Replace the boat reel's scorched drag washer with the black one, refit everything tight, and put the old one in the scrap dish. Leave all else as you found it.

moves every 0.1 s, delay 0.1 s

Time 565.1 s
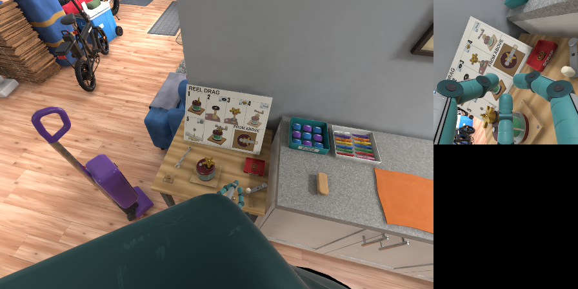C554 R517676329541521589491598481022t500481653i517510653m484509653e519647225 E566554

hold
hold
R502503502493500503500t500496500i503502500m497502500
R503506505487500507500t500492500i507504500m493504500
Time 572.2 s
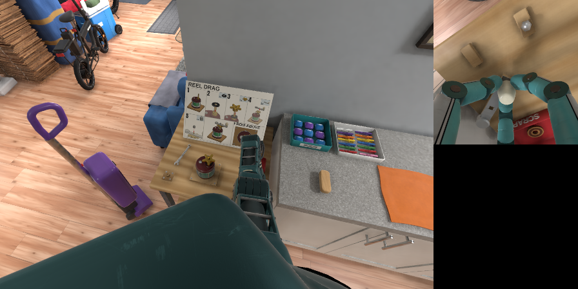C554 R536705343499600501471499596014t500486652i514508652m486508652e522623299 E566554

R500479499e500477501
R500486500e500484502
Re500493501
hold
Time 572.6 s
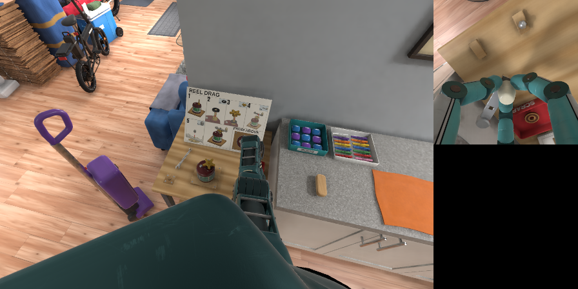C554 R536706342500600500471499596014t500486652i514508652m486508652e522622299 E566554

hold
hold
hold
R498495502500492499500
R496489505499483499500
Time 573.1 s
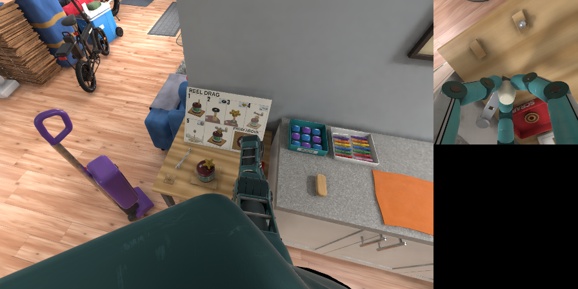C554 R536706343500600501471499596014t500486652i514508652m486508652e522622299 E566554

R494483509499475499500
R494480510500470500500
R494479510500468500500
R494479510500468500500
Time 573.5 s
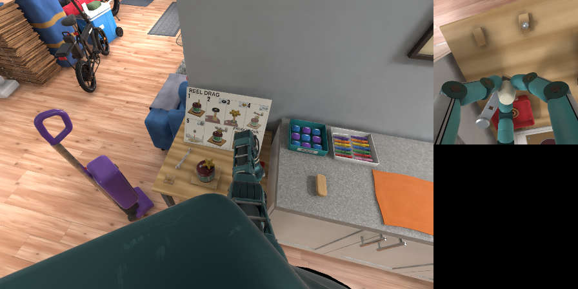C554 R533699346500600500438500578014t500486652i514508652m486508652e517626295 E566554

R493479510500467499500
R493479510500467499500
R493479511500467500500
R493479511500468500500
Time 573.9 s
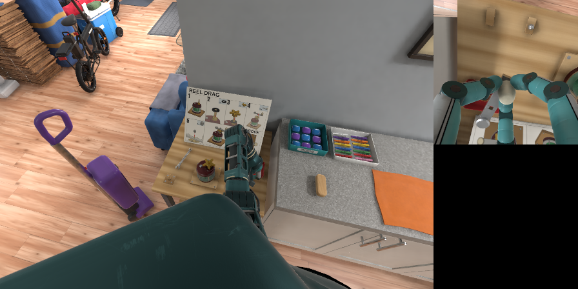C554 R531690351501600500409501542014t500486652i514508652m486508652e513629292 E566554

R493479510500467500500
R493480509501467500500
R491484508501467500500
R488488507500468500500
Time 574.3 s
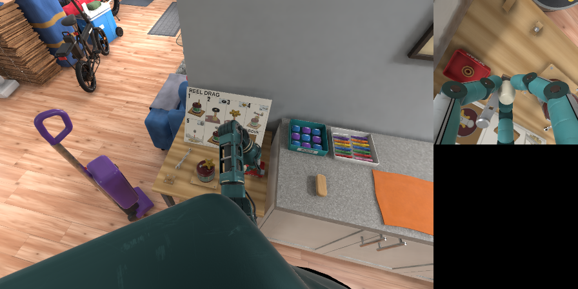C554 R528683354500600500400500502014t500486652i514508652m486508652e511631289 E566554

R485492506500468500500
R484495505500467500500
R483497504500467500500
R483497504501467500500
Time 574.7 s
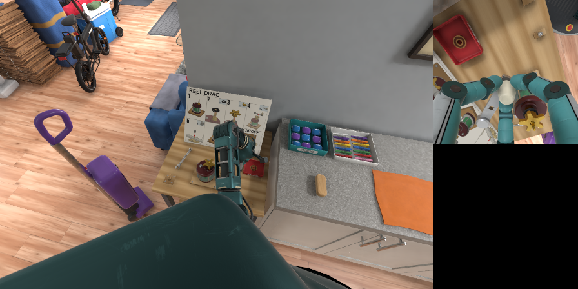C554 R522679357500600500409500458014t500486652i514508652m486508652e510634285 E566554

R483497504501468500500
R482497504500468501500
R478499505500469501500
R474501506500472500500
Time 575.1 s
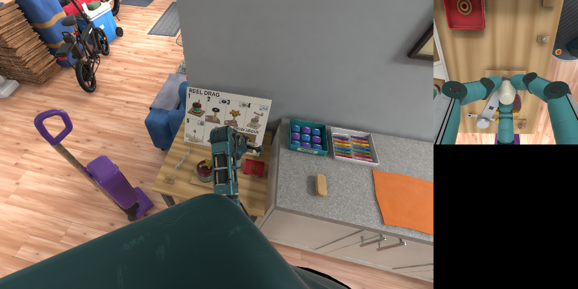C554 R515678359500600500438500422014t500486652i514508652m486508652e509637281 E566554

R474502506500478500500
R478502505500485501500t500512494
R487502503501492501500
hold
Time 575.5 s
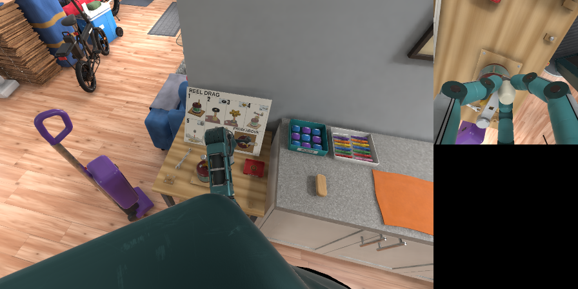C554 R505679361500600500466500406014t500486652i514508652m486508652e507637281 E566554

hold
hold
hold
R500503501499497500500
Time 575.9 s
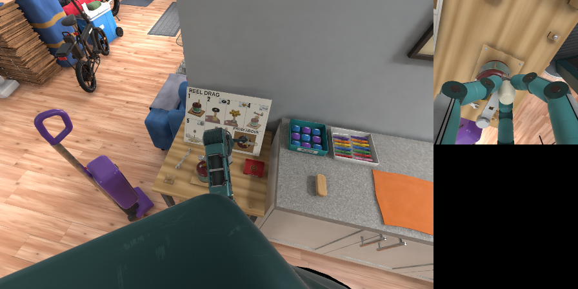C554 R504679361500600501469501405014t500486652i514508652m486508652e507637280 E566554

R500507501499495500500
R500509501
R500509500
R500507500
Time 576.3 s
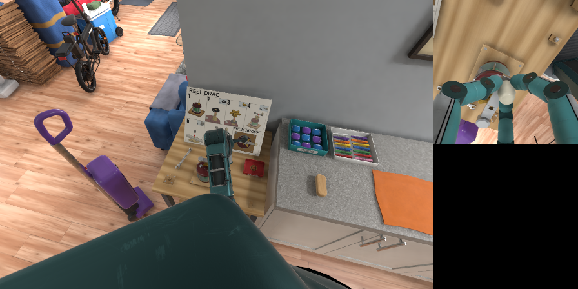C554 R504681361500600500473500404014t500486652i514508652m486508652e507637280 E566554

R500505500
R500505500
R500504500
R500503500
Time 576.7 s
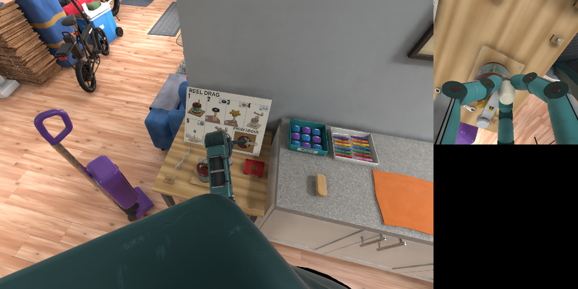C554 R504684362500600500473500404014t500486652i514508652m486508652e507637280 E566554

hold
R500500499
hold
Rt500509496i488493493m513492492
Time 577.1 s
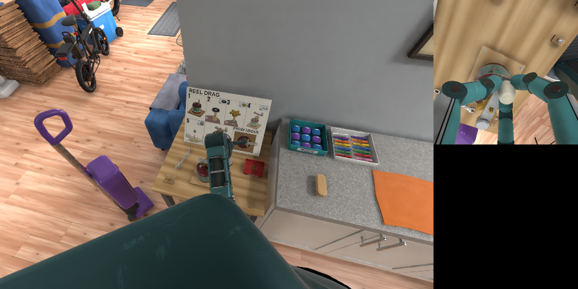C554 R504685361500600500473500404014t500486652i514508652m487508652e507637280 E566554

Rt500503499i496498498m505497498
Rt500499500i501500500m499500500
Rt500499500
Rt500498500i501501500m499501500
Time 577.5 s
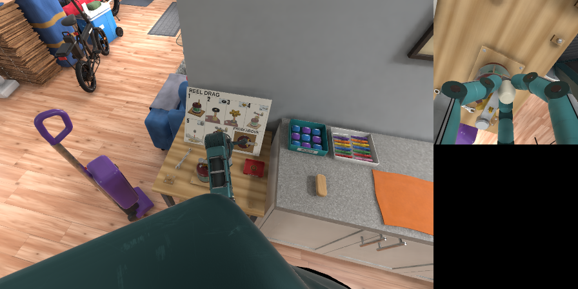C554 R504685361500600500473500404017t500484653i515509653m485508653e507637280 E566554

Rt500498500i502501500m498501500
Rt500494499i505503499m495503499
Rt500490500i508505500m492505500
Ri507504500m493504500
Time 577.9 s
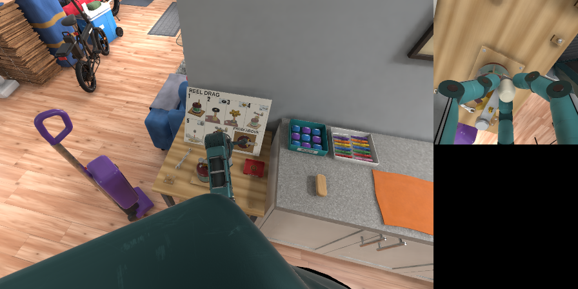C554 R504685361500600500473500404024t500480652i518511652m482510652e507637280 E566554

Ri504502500
hold
hold
hold
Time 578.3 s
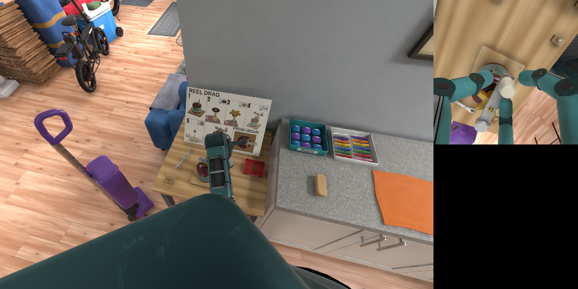C554 R504685361500600500473500404037t500473653i523513652m477514653e507637280 E566554

hold
hold
hold
hold
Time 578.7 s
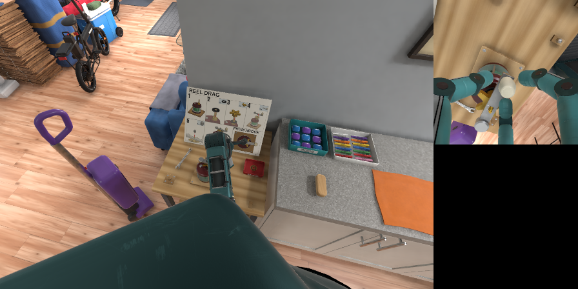C554 R504685361500600500473500404037t500473653i523513652m476514653e507637280 E566554

hold
R500487500
R501473499
R503463495500501500500
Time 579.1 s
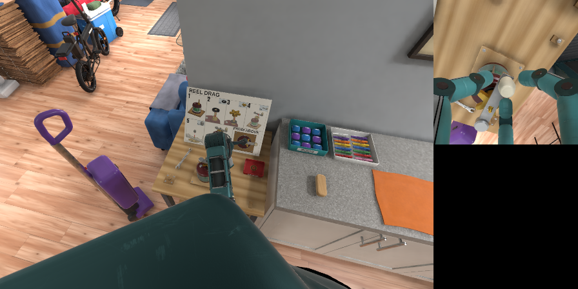C554 R504681361500600500473500404037t500473653i523513652m476514653e507637280 E566554

R507467487499502500500
R511494479499503500500
R514526473499504500500
R516546470500505500500
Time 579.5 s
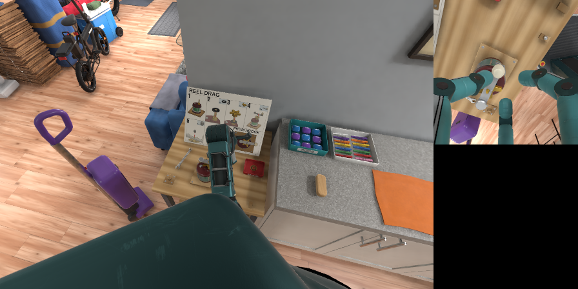C554 R507674355500600500470500405037t500473653i523513652m476514653e509640275 E566554

R516549471500505500500
R516549470500505500500
R515548471500505500500
R514545473500505500500
